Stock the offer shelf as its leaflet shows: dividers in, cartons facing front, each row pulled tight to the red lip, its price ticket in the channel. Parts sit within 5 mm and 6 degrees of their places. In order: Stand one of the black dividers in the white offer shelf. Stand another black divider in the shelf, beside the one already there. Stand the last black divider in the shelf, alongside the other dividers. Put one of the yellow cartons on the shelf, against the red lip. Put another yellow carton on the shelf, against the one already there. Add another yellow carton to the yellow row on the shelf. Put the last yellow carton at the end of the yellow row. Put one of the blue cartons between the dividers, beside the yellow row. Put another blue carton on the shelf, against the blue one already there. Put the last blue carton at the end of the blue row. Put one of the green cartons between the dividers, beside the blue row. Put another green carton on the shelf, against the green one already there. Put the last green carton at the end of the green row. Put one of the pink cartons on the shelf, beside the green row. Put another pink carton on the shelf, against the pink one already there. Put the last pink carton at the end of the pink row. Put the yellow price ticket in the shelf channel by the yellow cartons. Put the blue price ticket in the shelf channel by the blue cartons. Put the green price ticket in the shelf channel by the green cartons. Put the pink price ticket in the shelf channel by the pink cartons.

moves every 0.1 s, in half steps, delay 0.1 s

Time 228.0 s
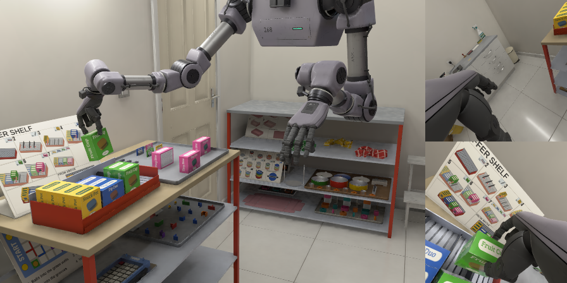C514 R394579597525597504418519554024t515520624i523572626m505545563r488543556l472540551e475530619 L554573500500600500572500569096t515512623i526395624m505394625r484394622l460398603e619555574

hold
hold
R502516498
R503536495502500498500
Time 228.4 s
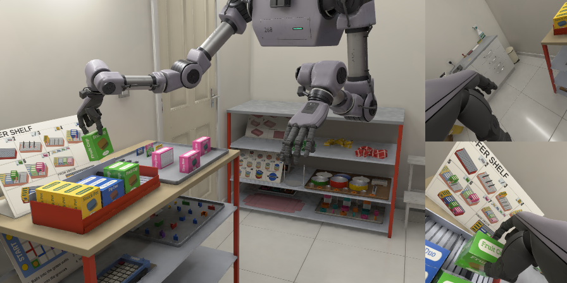C514 R393580597525597503418519554024t515520624i523572626m505545563r488543556l472540551e475530619 L554573500500600500572500569096t515512623i526395624m505394625r484394622l460398603e619555574

R509556492
R506562491502502498500
R507560492
R504548491
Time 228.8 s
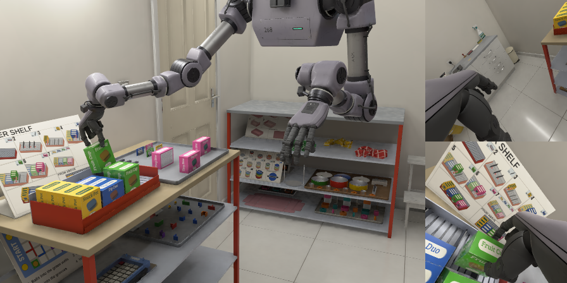C514 R395592595527596504419520554024t515520624i523572626m505545563r488543556l472540551e475528616 L554573500500600500572500569096t515512623i526395624m505394625r484394622l460398603e619555574

R502536491
R500524490
R502530502491500506500
R511544514483500508500
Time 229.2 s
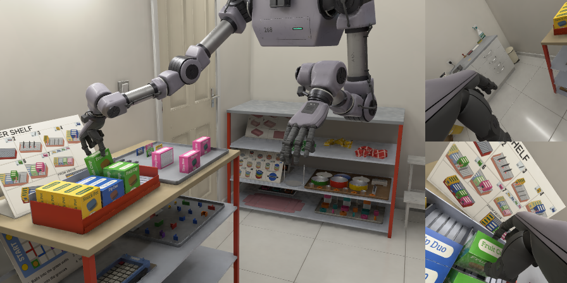C514 R395599593526597502418520554024t515520624i523572626m505545563r488543556l472540551e475528615 L554573500500600500572500569096t515512623i526395624m505394625r484394622l460398603e619555574

R519546521483500508500
R515536511487500507500t502512498i499488497
R509520502493500504500t501504499i500496499
R504510501t500499500i500501500
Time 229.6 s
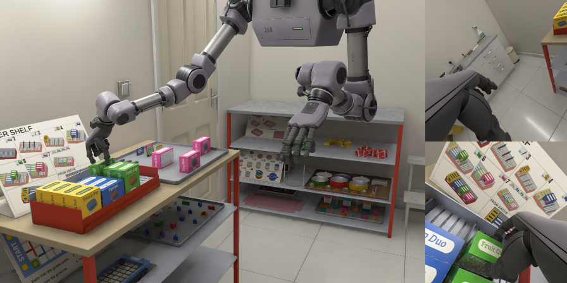C514 R398607596522597493417522552025t515519624i523572626m505545563r488543556l472540551e480536622 L554573500500600500572500569096t515512623i526395624m505394625r484394622l460398603e619555574

hold
Ri500501500
Rt500499500
Rt500497500i500503500
Rt500496500i500504500
Rm500500501
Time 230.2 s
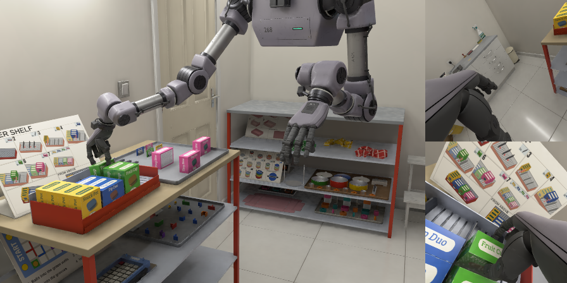C514 R398607596522597493417522552028t514516624i523575626m505545563r488543556l472540551e481536622 L554573500500600500572500569096t515512623i526395624m505394625r484394622l460398603e619555574

Rt500499500m500499502r500499502l500499502
R502500500
Rt500501500m500499502r500499503
Rm500499503r500499503l500499502
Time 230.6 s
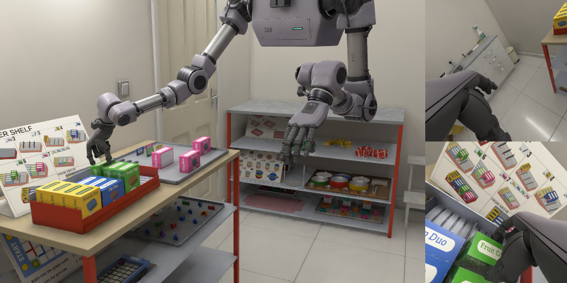C514 R399607596522597493417522552032t514514624i523578626m505544564r488542557l472540553e481536622 L554573500500600500572500569096t515512623i526395624m505394625r484394622l460398603e619555574

Rm500500503
Rm500500502
R500496500
R500492500
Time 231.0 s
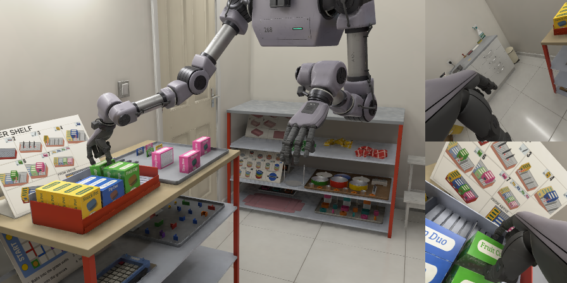C514 R399607596522597493417522552031t514515624i523578626m505544567r488541560l473539554e481536622 L554573500500600500572500569096t515512623i526395624m505394625r484394622l460398603e619555574

R500488502
R500482502m500500502r500499502l500500501
R503474504t500497500i500503500m500500504r500499504l500499503
R508464509m500500505r500499504l500499504
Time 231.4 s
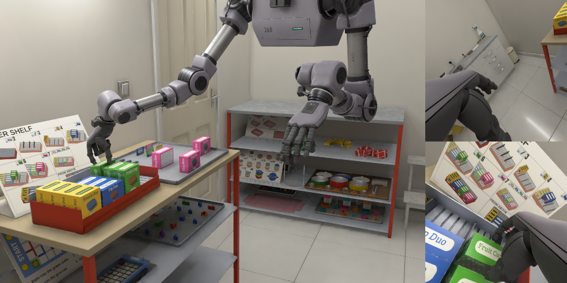C514 R399604596522597493417522552031t514515624i523578626m505544569r489541561l473539555e482538624 L554573500500600500572500569096t515512623i526395624m505394625r484394622l460398603e619555574

R526468527500500502500i500503500m500500504r500500503
R551486551501502504500r500500502l500500502
R572504569503502505500m500500502
R577512574503500505500r500500501l500500501
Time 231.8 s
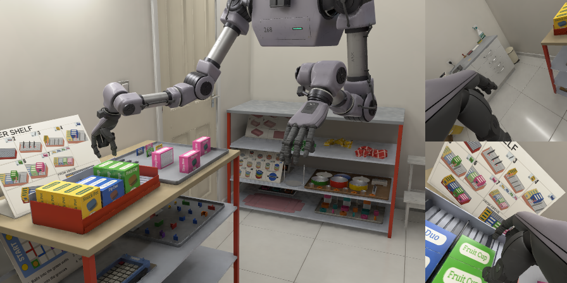C514 R406599604519598493417520553036t514512624i524581626m505544573r489540565l473538559e492547636 L554573500500600500572500569096t515512623i526395624m505394625r484394622l460398603e619555574

R574514572501500506500
R577514576501500504500
R577514576503502504500
R574514572503502505500
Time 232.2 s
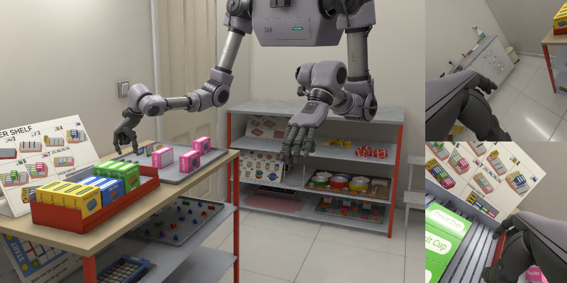C514 R420601618515599494417516553036t514512624i524581626m505544574r489540566l473538559e504553651 L554573500500600500572500569096t515512623i526395624m505394625r484394622l460398603e619555574

R574514570503500505500
R575514574503500504500
R572514573501502504500t501500500
R574514572501502506500
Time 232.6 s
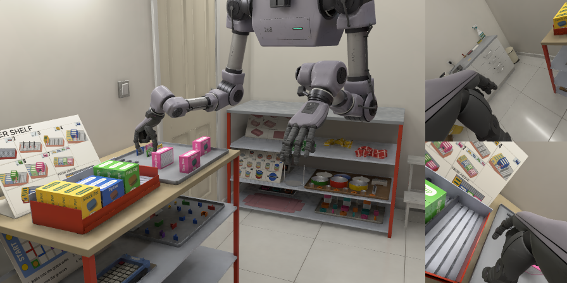C514 R436604634511599496416511554036t514512624i524581626m505544574r489540566l473538559e519554670 L554573500500600500572500569096t515512623i526395624m505394625r484394622l460398603e619555574

R574514572503500505500
R574514572503500505500
R574514572501502506500
R574514572501502506500
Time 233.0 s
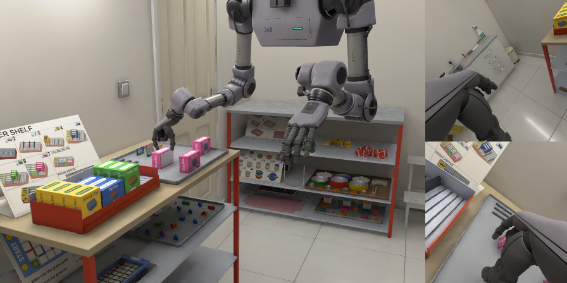C514 R454607652506600498416506555036t515512624i524581626m505544574r489540566l473538559e538545692 L554573500500600500572500569096t515512623i526395624m505394625r484394622l460398603e619555574

R574512572503500505500
R574512572503500505500
R564512560
R549510547500502502500
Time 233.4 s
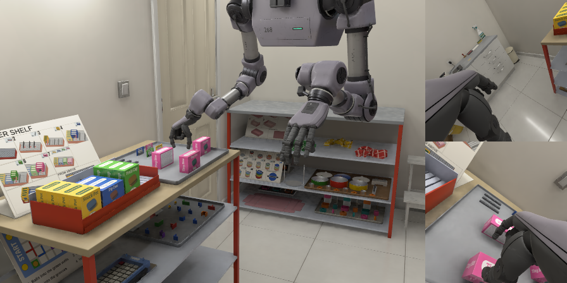C514 R467609665502600500416502555036t515512624i524581626m505544574r489540566l473538559e548536702 L554573500500600500572500569096t515512623i526395624m505394625r484394622l460398603e619555574

R529506531500500502500
R513502514500500502500
hold
hold
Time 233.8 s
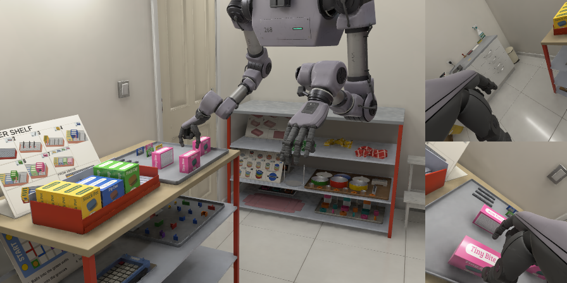C514 R474611672500600500417500555036t515512624i524581626m505544574r489540566l473538559e553530707 L554573500500600500572500569096t515512623i526395624m505394625r484394622l460398603e619555574

hold
R500520500
R500538498502500498500
R500546498
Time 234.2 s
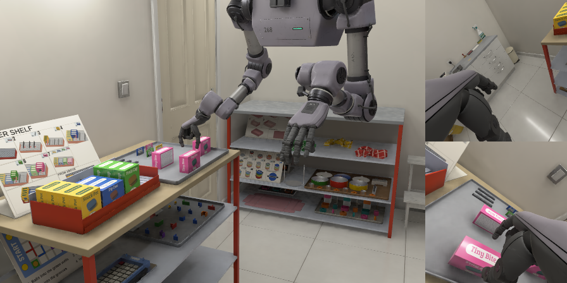C514 R474614672500600500417500555036t515512624i524581626m505544574r489540566l473538559e553532705 L554573500500600500572500569096t515512623i526395624m505394625r484394622l460398603e619555574

R500540498t500501500i500498500
R500526500t500505500i500495500
R500512500t500508500i499492500
R500504500t500505500i500495500
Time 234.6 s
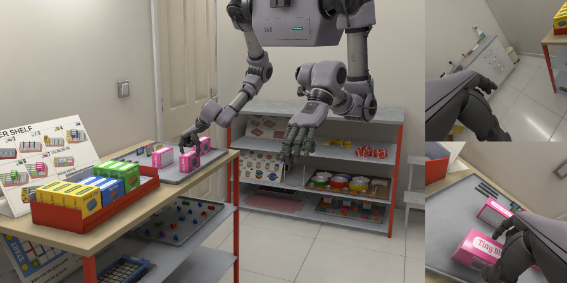C514 R474620672501600501417500555034t515513624i523580626m505544574r489540566l473538559e553535702 L554573500500600500572500569096t515512623i526395624m505394625r484394622l460398603e619555574

R500504502t500503500i500495500
Rt500503500i500501500
hold
Ri500496499
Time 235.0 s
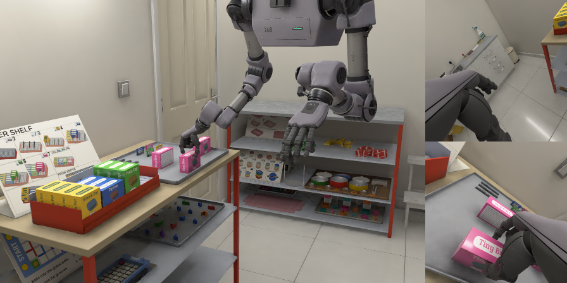C514 R474621672501600501417500555026t515519624i523576626m505544574r489540566l473538559e553535702 L554573500500600500572500569096t515512623i526395624m505394625r484394622l460398603e619555574

Rt500509499i499488498m500500497r500500498l500500498
R500496498t501515497i499482496r500500497
R496476493t501516497m500500497l500500497
R488456482t502518496i498483496m500500497r500500497
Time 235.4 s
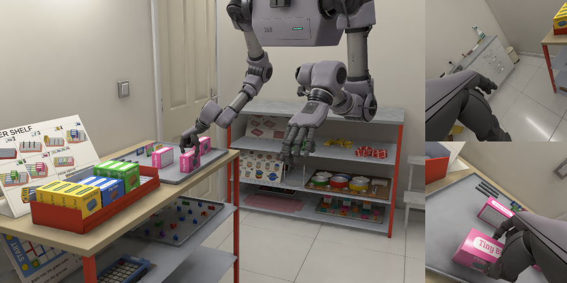C514 R474620672501600501417500556024t514519624i523572625m505544572r489540563l473538558e553535702 L554573500500600500572500569096t515512623i526395624m505394625r484394622l460398603e619555574

R468448456502500500500m500500497r500500497l500500498
R448450429504498499500m500500497l500500498
R439452413504498497500t504517497m500500497r500500497l500500498
R437454411504498497500
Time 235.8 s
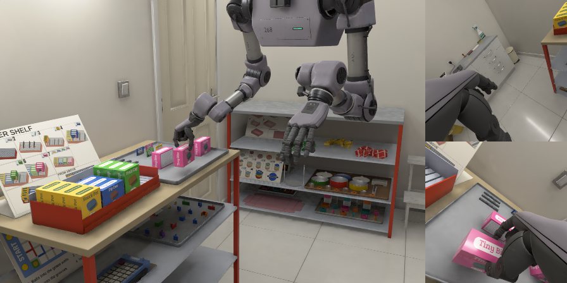C514 R467610661501600502416500555023t513520624i523572625m505544568r489540560l473538555e550539698 L554573500500600500572500569096t515512623i526395624m505394625r484394622l460398603e619555574

R439458413504498497500m500500497r500501497l500501498
R439458413504498497500
R438456411504498497500t503516497i499484496m500500497r500501498l500501498
R439456413
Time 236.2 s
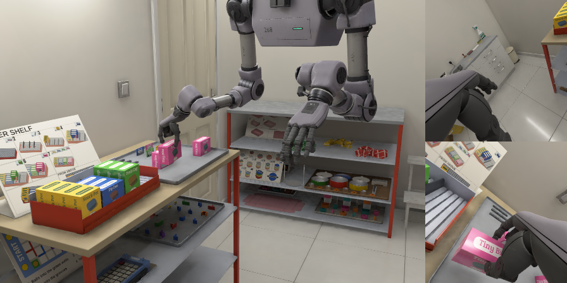C514 R452600640504600505416501554023t514520624i523572625m505544565r488541557l473539553e538553673 L554573500500600500572500569096t515512623i526395624m505394625r484394622l460398603e619555574

R439458413504498499500t503515497i499485496m500501498r500501499l500501498
R439458413504498499500
R441458414504498497500i499485497r500501499l500501499
R441458414504498497500t503516497
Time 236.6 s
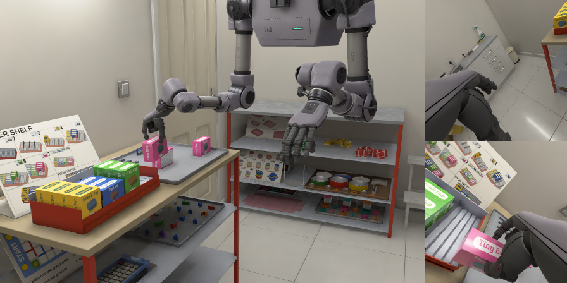C514 R441592624505600507415500553024t515520624i523572625m505545563r488542556l472540551e528556657 L554573500500600500572500569096t515512623i526395624m505394625r484394622l460398603e619555574

R451466431
R465474450
R483486475t502514497
Rt502512498i499486497
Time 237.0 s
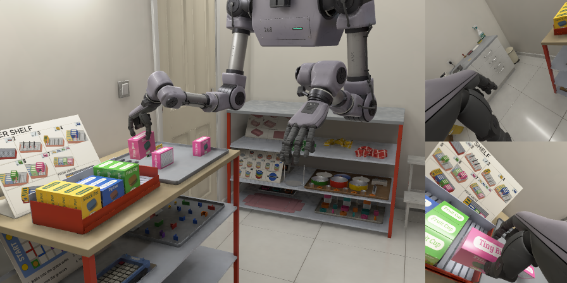C514 R432585611506599509415500552024t515520624i523573626m505545563r488543555l472540551e517555640 L554573500500600500572500569096t515512623i526395624m505394625r484394622l460398603e619555574

Ri499487497
Rt502511498i499488497
R500502500
R500518500502500500500
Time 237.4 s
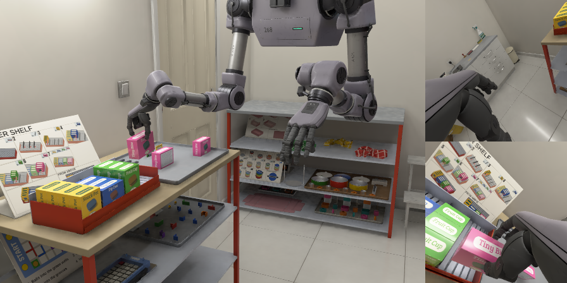C514 R432585610506599508415500552024t515519624i523572626m505545563r488543555l472540551e516555638 L554573500500600500572500569096t515512623i526395624m505394625r484394622l460398603e619555574

R502536498t502514497i499487497
R502548498502502500500t502516497i499486497
R502554498502502500500i499485497
R502554498t503517497i499485496
